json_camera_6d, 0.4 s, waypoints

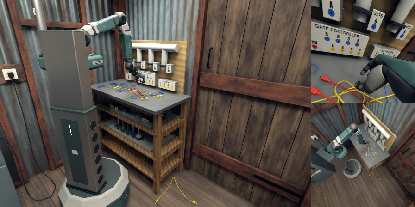R -149 -191 1602, -13 73 67, 94 -12 32, 13, tips 15 27 124, 16 67 126, 6 43 74. Base. Camera 1325, 1 -93 -35
{"arm": {"position": [-0.149, -0.191, 1.602], "rotation": [-0.311, -0.675, 0.669, 0.941, -0.122, 0.315], "gripper": 0.013, "thumb": [0.015, 0.027, 0.124], "index": [0.016, 0.067, 0.126], "middle": [0.006, 0.043, 0.074]}, "base": [0.000, 0.000, 0.000]}

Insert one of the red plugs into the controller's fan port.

{"arm": {"position": [-0.203, -0.184, 1.684], "rotation": [-0.320, -0.758, 0.568, 0.927, -0.127, 0.353], "gripper": 0.013, "thumb": [0.015, 0.028, 0.124], "index": [0.016, 0.067, 0.126], "middle": [0.006, 0.043, 0.074]}, "base": [0.000, 0.000, 0.000]}
